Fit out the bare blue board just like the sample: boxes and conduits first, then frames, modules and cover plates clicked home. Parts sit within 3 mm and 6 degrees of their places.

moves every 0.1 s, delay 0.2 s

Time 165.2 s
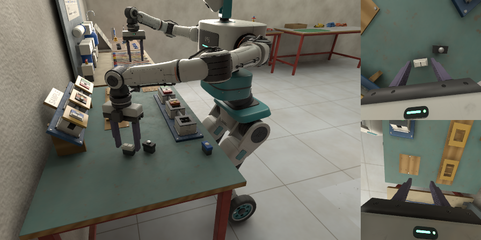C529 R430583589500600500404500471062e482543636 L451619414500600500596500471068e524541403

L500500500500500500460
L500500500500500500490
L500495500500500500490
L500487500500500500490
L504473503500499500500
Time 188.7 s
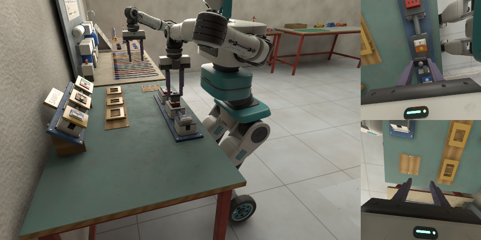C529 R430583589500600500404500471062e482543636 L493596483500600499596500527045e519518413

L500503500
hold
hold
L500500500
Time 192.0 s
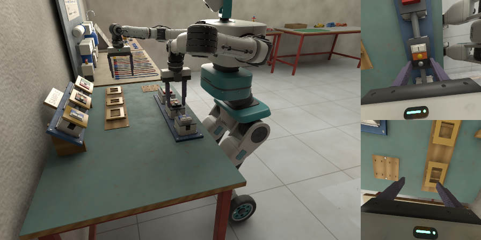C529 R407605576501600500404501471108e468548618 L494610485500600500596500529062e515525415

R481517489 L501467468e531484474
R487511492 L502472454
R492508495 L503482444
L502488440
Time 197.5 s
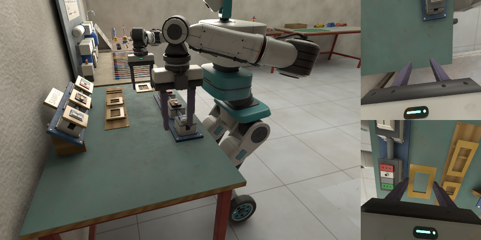C529 R451603524499600501404500471083e459550598 L498583391500600500596500529062e571532387

R545496464
R545496464e498489459 Le501498500
R544498466e499488459
R540498467e503493458
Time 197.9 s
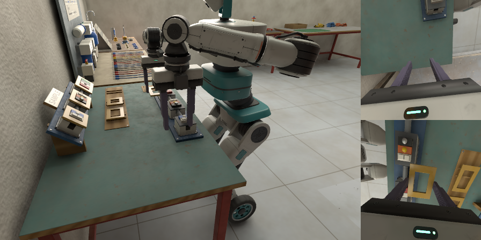C529 R471601508500600501404500471083e456546582 L498583391500600500596500529062e571531387

R534500472e504498465
R527503478
R519505485
R511507492
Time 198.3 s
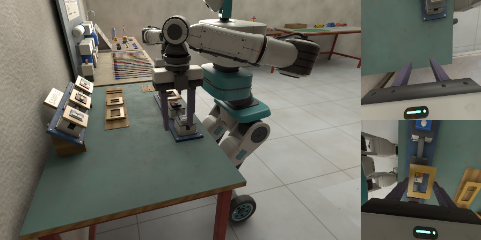C529 R488601495500600501404500471083e457543564 L498583391500600500596500529062e571532387

R504505496
R501502499
hold
hold
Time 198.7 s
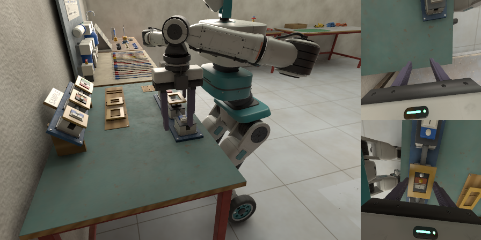C529 R492603491500600500404500471083e459544558 L498583391500600500596500529062e571532387

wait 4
R500503500
R500507500
R500512500
R500514500
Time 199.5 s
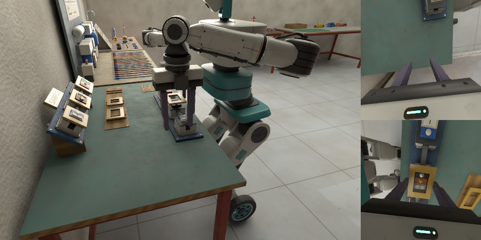C529 R492604491500600500404500471083e459544558 L498583391500600500596500529062e571532387

R500515500
R499515500499500500500
R500514500
R500516500
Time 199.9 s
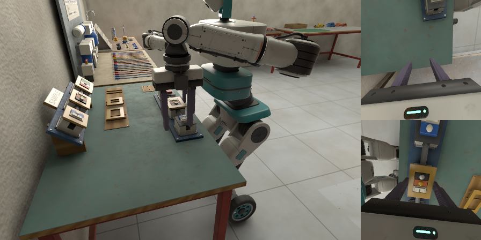C529 R492610491500600500404500471083e459547558 L498583391500600500596500529062e571532387

R499519500
R499519500
R499520500
hold
hold
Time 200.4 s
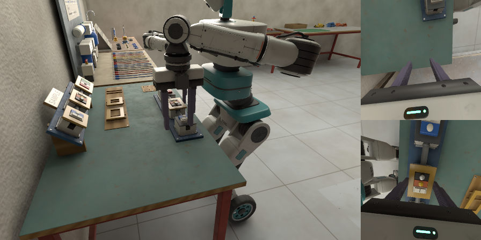C529 R492611491500600500404500471083e459548559 L498583391500600500596500529062e571531387

R499510500500501500525
R499502500
R499501500
hold
hold
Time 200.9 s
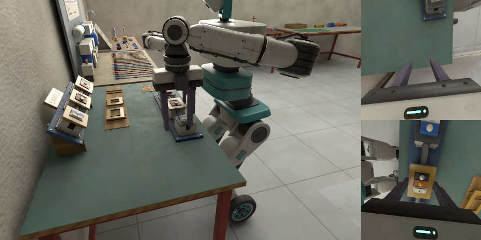C529 R492611491500600500404500471095e458548559 L498583391500600500596500529062e571532387

hold
R500499500
R500498500
R500491500
R498483500
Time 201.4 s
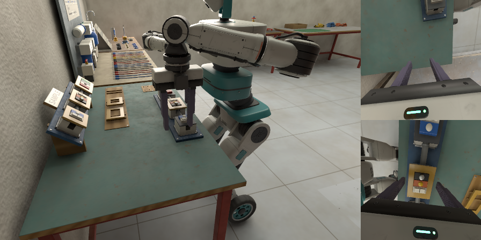C529 R492611491500600499404500472108e458548559 L498583391500600500596500529062e571532387

R487474497
R472470493
R458483489
R448501487
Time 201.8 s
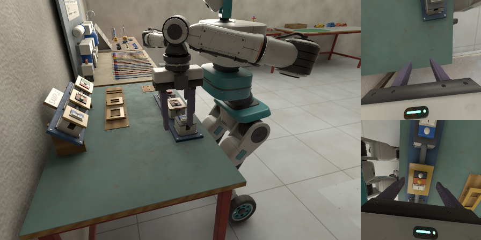C529 R489604491500600499404500472108e458544559 L498583391500600500596500529062e571532387

R444513488
R444517492
R443518497500500501500
R443518501
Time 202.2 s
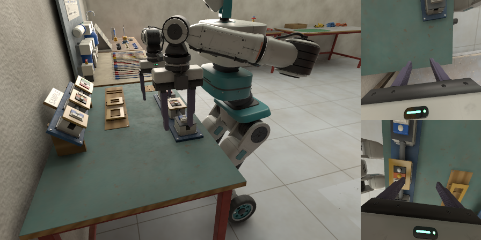C529 R468602486501600500404501472108e458543560 L498583391500600500596500529062e571532387

R443518505
R444518508
R447517509
R453516509
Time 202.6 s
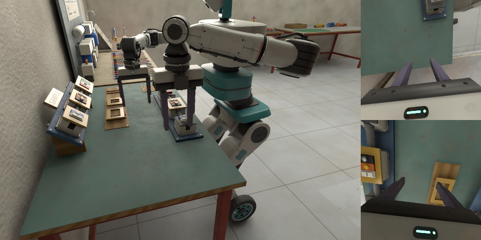C529 R444609486501600500404501472108e458546559 L498583391500600500596500529062e571532387

R461513509
R470510508
R479507505
R488505503
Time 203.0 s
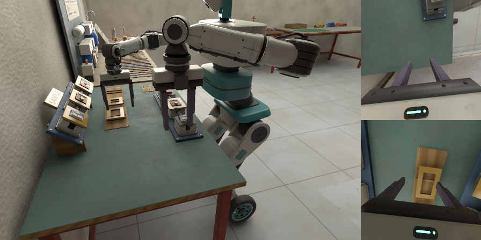C529 R424615490501600500404501472108e459548556 L498583391500600500596500529062e571532387

R494502501
hold
hold
R500500500
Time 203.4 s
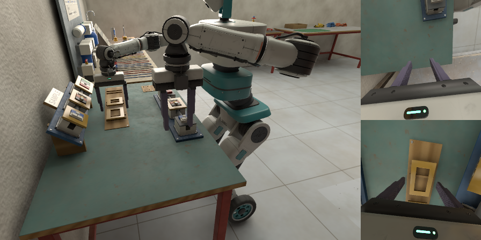C529 R417617492500600500404500472108e460548553 L498583391500600500596500529062e571532387

hold
hold
R500504500497500499500
R500509499495500498500
R500513499495500498500
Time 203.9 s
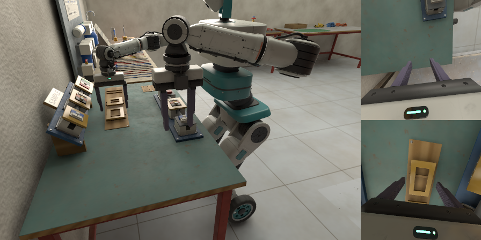C529 R417617491500600499404500472108e460548553 L498583391500600500596500529062e571532387

R500513499495499499500
R500510500
R500506500
hold
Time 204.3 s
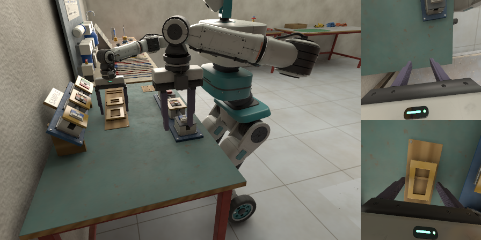C529 R417623491502600492404500471108e459552558 L498583391500600500596500529062e571532387

R500501500
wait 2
R500500500500500500460
R500500500500500500460
R500500500500500500460
hold
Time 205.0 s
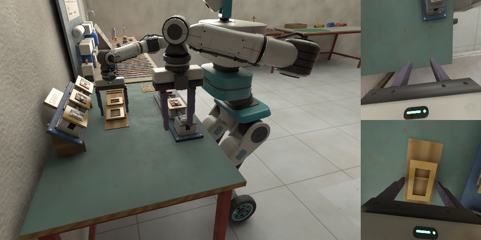C529 R417624491502600492404500471108e459553558 L498583391500600500596500529062e571532387

R500500500500500500460
R500500500500500500490
R500499500500500500490
R500492500500500500490
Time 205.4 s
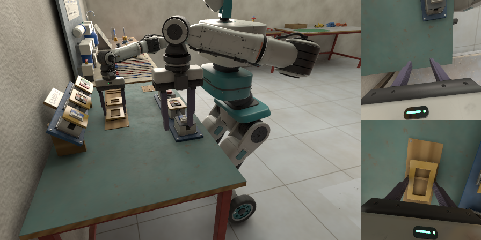C529 R417624491502600492404500471083e459553558 L498583391500600500596500529062e571532387

R502481501
R507466505
R514455511
R527460520501500499500
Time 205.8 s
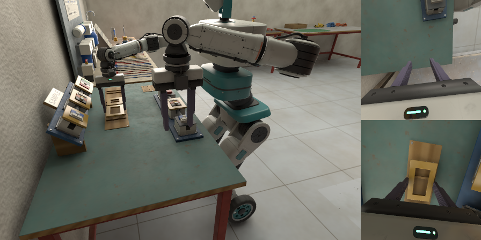C529 R417620491502600492404500471083e459551559 L498583391500600500596500529062e571532387

R538472528502500499500
R545485533502500500500
R549493536503500500500
R551497537
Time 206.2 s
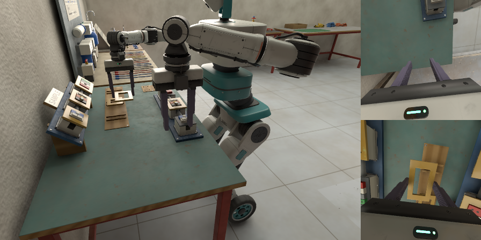C529 R431603501501600493404499471083e456544573 L498583391500600500596500529062e571532387

R551497536503500499500
R551497536
R550497536503500499500
R548498535
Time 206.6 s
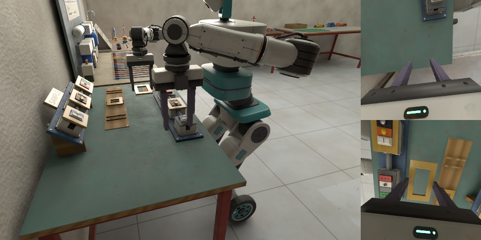C529 R452601517500600496404499471083e457544592 L498583391500600500596500529062e571532387

R544499531502500499500
R536502526502501499500
R528505520502500499500
R518507513
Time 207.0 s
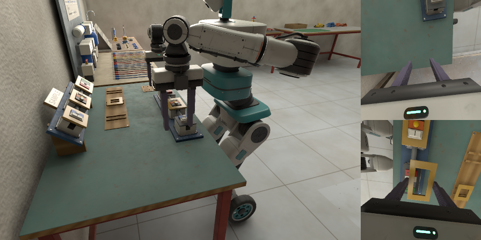C529 R472600531499600498404499471083e461544605 L498583391500600500596500529062e571532387

R509507506501500499500
R503505502
hold
hold
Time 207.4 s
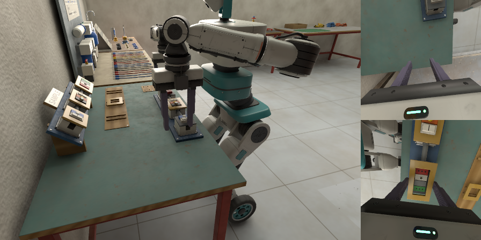C529 R478603536500600500404500471083e463545609 L498583391500600500596500529062e571532387

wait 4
R500503500
R500506501
R500510501
R500514500500499500500
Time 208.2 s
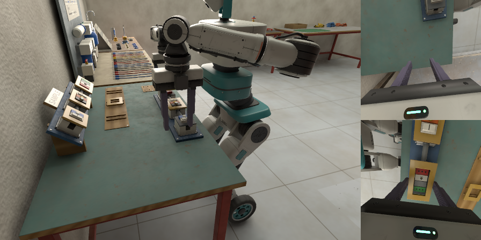C529 R478604536500600500404500471083e463545609 L498583391500600500596500529062e571532387

R500515500
R500514500
R500513500
R500513500e501504502
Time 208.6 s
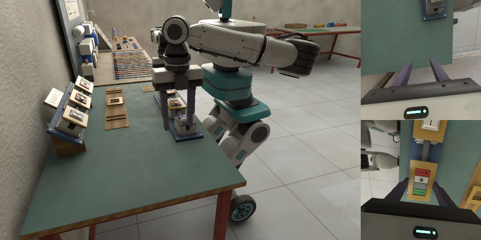C529 R478610536500600500404500471083e463548610 L498583391500600500596500529062e571532387

R500516500e501505502
R500516500e500504501
R500517500e500506501
Re501510501
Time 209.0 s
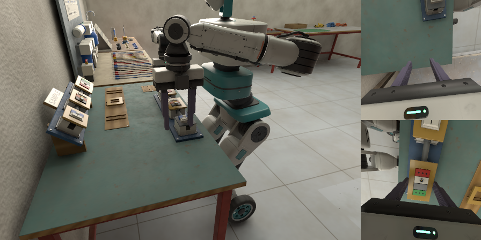C529 R478611536500600500404500470083e463548610 L498583391500600500596500529062e571531387

hold
hold
R500509500500500500525
R500502500
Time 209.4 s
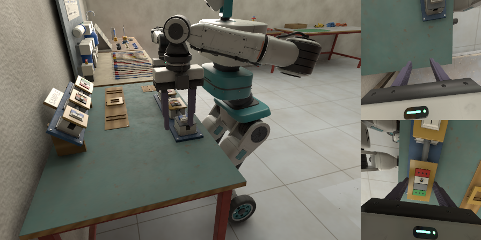C529 R478611536500600500404500471083e463548610 L498583391500600500596500529062e571531387

R500500500
hold
hold
hold
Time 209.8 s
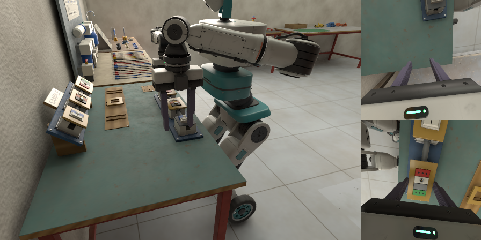C529 R478611536500600500404500471083e463549610 L498583391500600500596500529062e571532387

hold
R500499500
R499492500
R497483500
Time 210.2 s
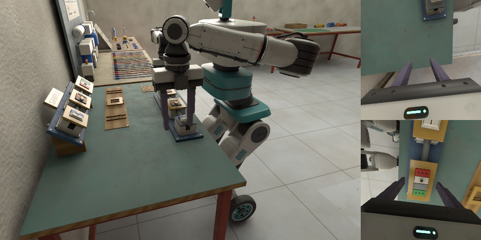C529 R478611536500600500404500471108e463548610 L498583391500600500596500529062e571531387

R488473502500501500500
R477469505500502500500
R463480507500502500500
R452495508500503500500
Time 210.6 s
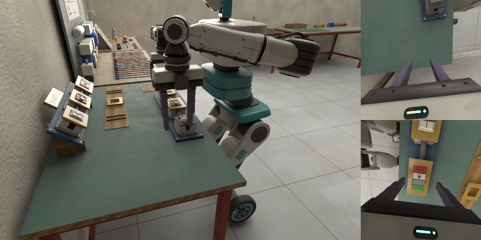C529 R475602537500600500404500471108e463545610 L498583391500600500596500529062e571531387

R447506509500503500500
R447511510500503500500
R447514510501503500500e500503501
R447514510501503501500e498500497
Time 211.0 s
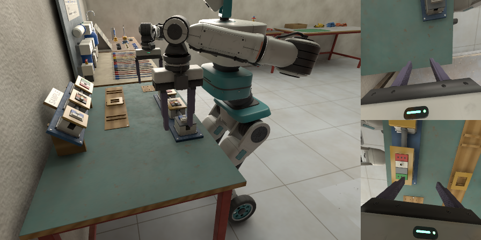C529 R457599540500600499403500475108e465544614 L498583391500600500596500529062e571531387

R447513509500503501500
R447512509500503501500
R450513508500502502500
R455512507500502502500
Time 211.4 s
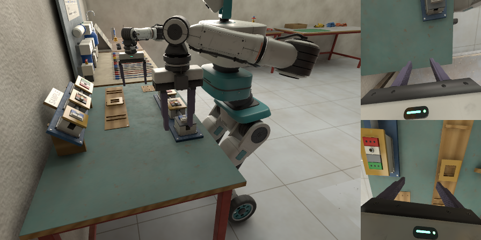C529 R431605545502600500402501480108e464545612 L498583391500600500596500529062e571532387

R463510506500502501500
R471508505500502501500
R480506503
R488503501
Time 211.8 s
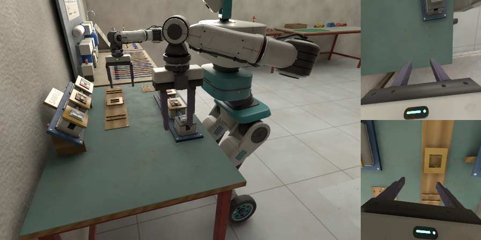C529 R415609548501600500402501483108e461547606 L498583391500600500596500529062e571532387

hold
hold
R500500500
hold
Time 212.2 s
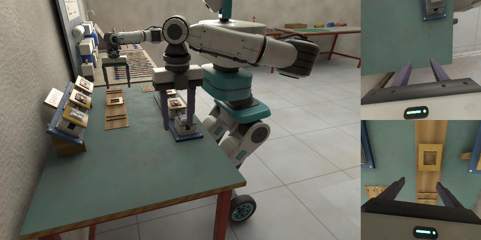C529 R409611548500600500401500483108e460547603 L498583391500600500596500529062e571532387

B500500501
B500500511
B500500528
R500500498 L501500499 B500500542
B500500544
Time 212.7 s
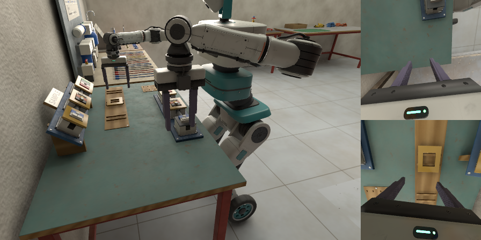C529 R408611545500600500402500481108e459547602 L500583389500600500595500531062e572532387

L501500500 B500500535
B500500517
R500500502 L498500501
L498500501
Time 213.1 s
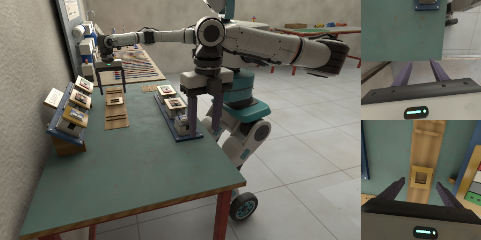C529 R407611526500600500405500470108e451547588 L517583383500600500591500542062e589532389

hold
R500500499
hold
hold
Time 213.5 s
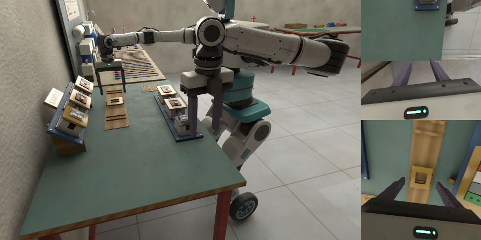C529 R407611527500600500405500470108e451547588 L516583383500600500591500542062e590532389

R500505500
R500510499
R500517499
R500520499
R500520500
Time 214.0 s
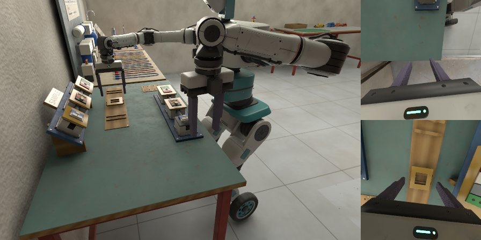C529 R407613527500600500405500470108e451548588 L517583383500600500591500542062e590532389

R500518499
R500513499500501500500
R500508500
hold
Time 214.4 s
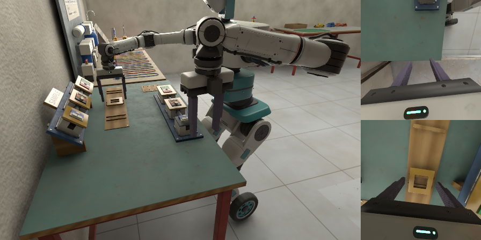C529 R407621526500600500405500470108e451552588 L517583383500600500591500542062e590532389

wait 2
R500500500500500500460
R500500500500500500460
R500500500500500500460
hold
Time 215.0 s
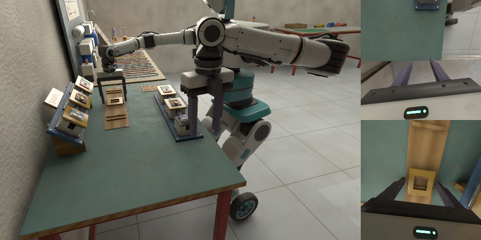C529 R407624526500600500404500471108e451552587 L517583383500600500591500542062e590532389

R500500500500500500460
R500500500500500500490
R500498500500500500490
R500491500500500500490
R502481498
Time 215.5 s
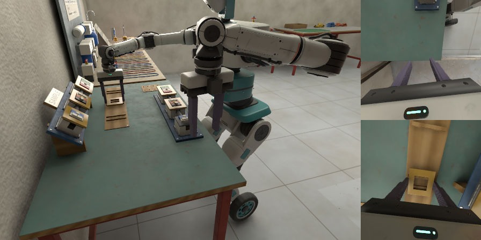C529 R407624526500600500404500471083e451552587 L517583383500600500591500542062e590532389

R511468492
R522460483
R534467473
R544481466
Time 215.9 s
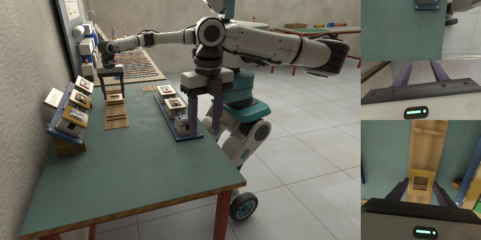C529 R409616525500600500404500471083e451549588 L516583383500600500591500542062e590532389

R548491463
R549494462
R550496461
R550496461
